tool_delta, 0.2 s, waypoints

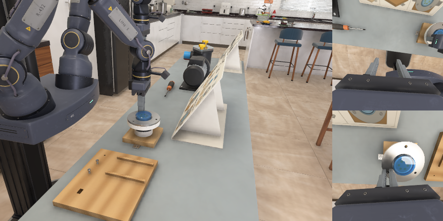R -75 389 822, -1 100 0, -13 0 -99, 8. L -98 224 1048, 0 100 0, -21 0 -98, 50. Base. Camera 486, 2 43 90, 100 -5 0

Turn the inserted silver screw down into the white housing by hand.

R501499500500501559492 L500500500 B500500500
